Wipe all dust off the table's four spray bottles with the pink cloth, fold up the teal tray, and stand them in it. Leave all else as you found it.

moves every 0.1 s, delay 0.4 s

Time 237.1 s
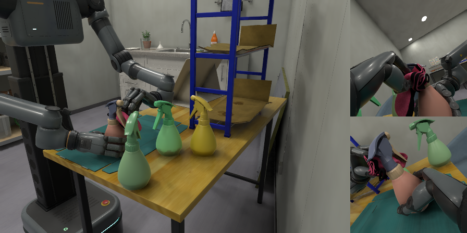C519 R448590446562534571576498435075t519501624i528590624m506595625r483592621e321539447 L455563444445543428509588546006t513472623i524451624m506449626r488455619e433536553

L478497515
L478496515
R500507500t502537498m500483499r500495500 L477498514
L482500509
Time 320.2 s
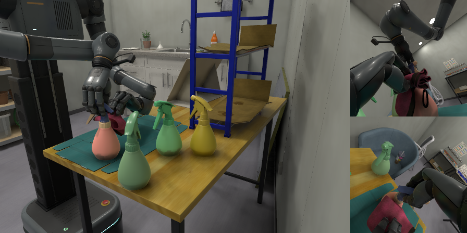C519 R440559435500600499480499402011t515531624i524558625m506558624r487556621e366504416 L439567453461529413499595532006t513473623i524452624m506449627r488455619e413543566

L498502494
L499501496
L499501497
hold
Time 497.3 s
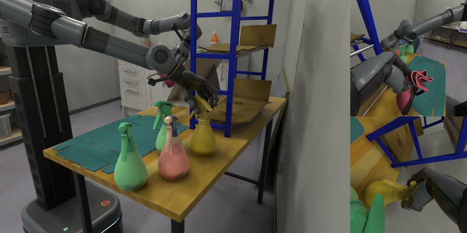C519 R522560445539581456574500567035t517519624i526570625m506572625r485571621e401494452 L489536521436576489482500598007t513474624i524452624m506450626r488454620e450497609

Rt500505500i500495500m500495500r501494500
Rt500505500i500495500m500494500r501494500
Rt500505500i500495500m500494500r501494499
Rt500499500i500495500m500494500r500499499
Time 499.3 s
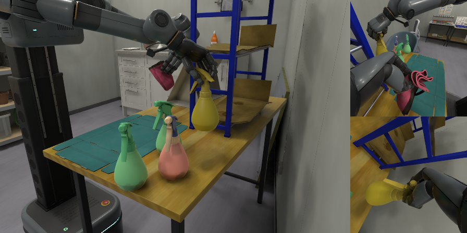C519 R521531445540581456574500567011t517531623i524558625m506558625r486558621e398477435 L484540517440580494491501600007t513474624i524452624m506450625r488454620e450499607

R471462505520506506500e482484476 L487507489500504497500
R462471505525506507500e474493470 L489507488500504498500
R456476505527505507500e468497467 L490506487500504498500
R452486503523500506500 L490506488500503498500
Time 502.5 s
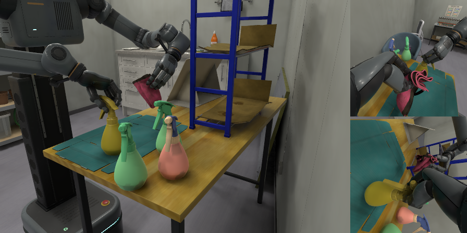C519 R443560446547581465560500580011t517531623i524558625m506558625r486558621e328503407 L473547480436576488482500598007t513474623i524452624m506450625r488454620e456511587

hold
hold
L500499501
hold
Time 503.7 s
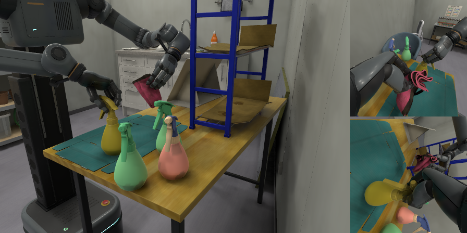C519 R443560446547581465560500580012t517530624i525558625m506559625r486558621e327503407 L473547480436576488482500598007t513474623i524452624m506450625r488454620e456511588

Rt500491499i501511499m500511499r499510500
Rt500490500i501513500m500513500r499513500
Rt500494500i501509500m500509500
Rm500504500
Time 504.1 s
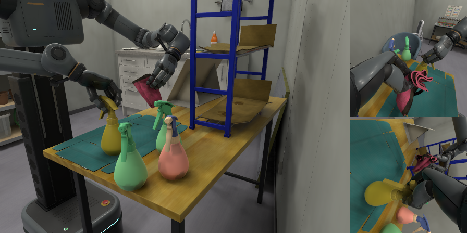C519 R443560446547581465560500580017t517528624i525561625m506562625r486561621e327503407 L473547481436576488482500598007t513474623i524452624m506450625r488454620e456511588

hold
R500499500
R500496500
R500491500
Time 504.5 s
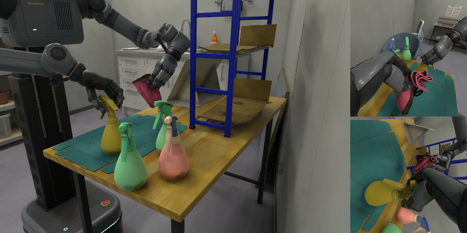C519 R443560446547581465560500580039t517519624i526574625m506574625r485574621e327503407 L473547480436576488482500598007t513474623i524452624m506450625r488454620e456511588

R500483500
R500476500
R501472500
R501472500
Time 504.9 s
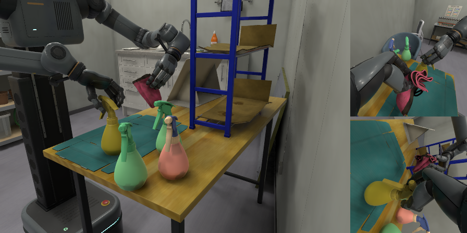C519 R443559446547581465560500580040t517518624i526575625m506575625r485575621e327502407 L473547480436576488482500598007t513474623i524452624m506450625r488454620e456511588

R500481500
hold
R500499500
hold
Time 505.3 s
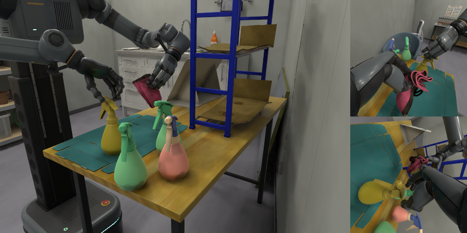C519 R443547446547581465560500580040t517518624i526575625m506575625r485575621e328495404 L473547480436576488482500598007t513474623i524452624m506450625r488454620e456511588

R500499500500501500500t500499500i500502500m500502500r500502500
R500498498502506503500t500493500i501507500m500507500r499507500
R500496494504513507500t500488500i501512500m500512500r499513500
R500492490507521511500t500484500i502516500m500516500r499516500
R500490487510527514500t500482500i502517500m500517500r498517500
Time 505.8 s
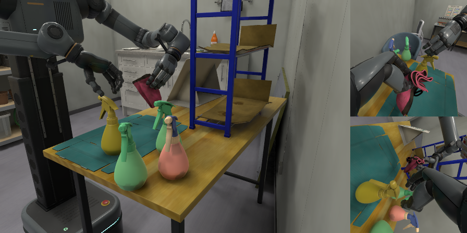C519 R443545446547581465561500580040t517518624i526575625m506575625r485575621e328494404 L473547480436576488482500598007t513474623i524452624m506450625r488454620e456511588

R499489485511530516500t500483499i502517499m500518499r499514500
R499489484511531517500t500483497i502516497m500518498r499514498
R500490483511530517500t500483494i502515494m500517495r498517495e523491498
R500490483511530517500t500488495
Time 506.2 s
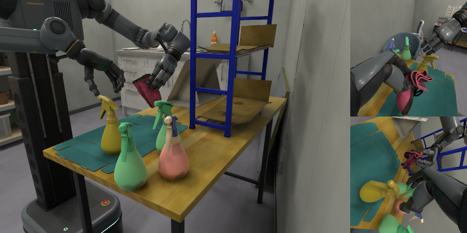C519 R442543443532587463574502567063t517508624i527587625m506587625r484587621e331495404 L473547480436576488482500598007t513474623i524452624m506450625r488454620e456511588

R499490482511531516500
R498490482511531516500
R498491481511531517500
R498491482511530516500
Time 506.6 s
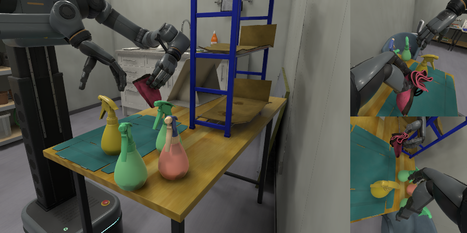C519 R441539436489596475596517524096t517483620i529610621m506612622r482610618e342492403 L473547481436576488482500598007t513474623i524452624m506450625r488454620e456511588

R498491481511530516500
R497492481511530516500
R496492480512531517500
R495492480512533517500
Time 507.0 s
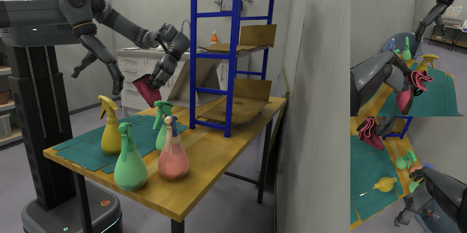C519 R439535429460592504590540484096t517479618i530613619m506615620r481614616e350490404 L473547480436576488482500598007t513474623i524452624m506450625r488454620e456511588

R493493480513532516500
R491495482514530513500e497492497
R488495485515528509500e488487493
R486496488515524504500e479493493
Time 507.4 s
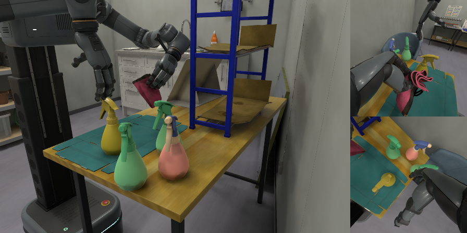C519 R437531422450576542563565457096t517479618i530613619m506615620r481614616e355488405 L473547481436576488482500598007t513474623i524452624m506450625r488454620e456511588

R484499492514519498500
R483502496514516493500
R482504500514512488500
R481506503513509483500e453514503
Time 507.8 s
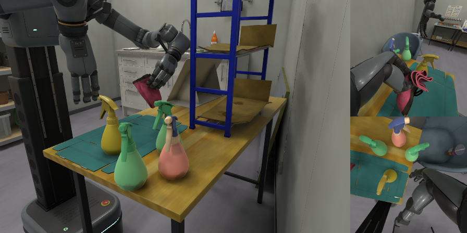C519 R433528416464555576529584453096t517479618i530613619m506615620r481614616e350485403 L473547480436576488482500598007t513474623i524452624m506450625r488454620e456512588

R478511507512508475500e441517509
R475517510512507468500
R480521511508507469500
R488525510504507473500
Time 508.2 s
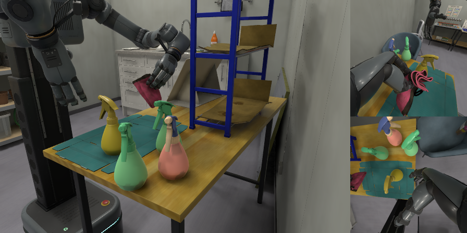C519 R427528416488539591531589466096t517479618i530613619m506615620r481614616e332489402 L473547480436576488482500598007t513474623i524452624m506450625r488454620e456511588

R498531510498507477500
R506537510493509481500 L501501500
R511541510489510483500
R513544511487510483500
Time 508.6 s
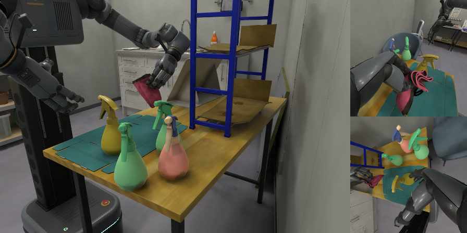C519 R419535420512525596564572473096t517479618i530613619m506615620r481614616e309497409 L473546480436576488482500598007t513474623i524452624m506450625r488454620e456512588

R514547512487511483500
R515547513487511483500
R515547513486511483500
R515547513486511483500
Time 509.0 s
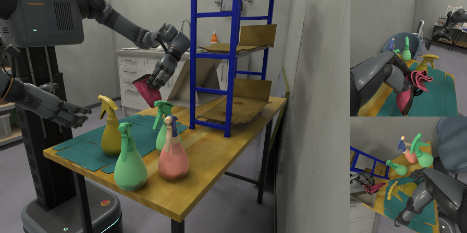C519 R422549423529528591576551460096t517479618i530613619m506615620r481614616e303505415 L473547480436576488482500598007t513474623i524452624m506450625r488454620e456512588

R513540511489510486500
R510530508492507490500
R505517505495504495500
hold
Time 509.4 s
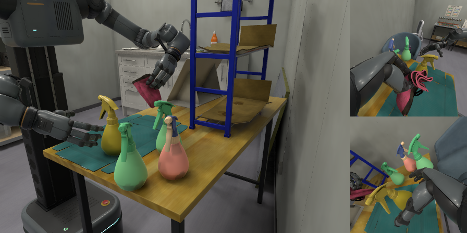C519 R430572428554535577577516439096t517479618i530613619m506615620r481614616e304525432 L473547480436576488482500598007t513474623i524452624m506450625r488454620e456512588

hold
hold
R504504505
R508508510
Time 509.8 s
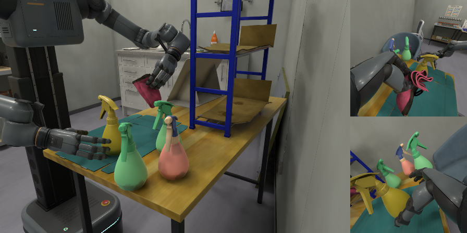C519 R434582430565534568573500431096t517479618i530613619m506615620r481614616e307534443 L473547481436576488482500598007t513474623i524452624m506450625r488454620e456512588

R511511515
R513512518
R515511519e513506503
R516509518e513504502
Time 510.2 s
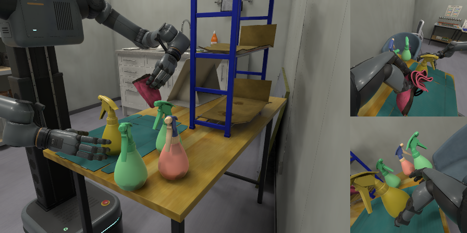C519 R434583431565534568573500431096t517479618i530613619m506615620r481614616e307534444 L473547480436576488482500598007t513474623i524452624m506450625r488454620e456512588

R515507517e513504501
R514505516e512503501
R512503513e509503500
R508502509e507502500
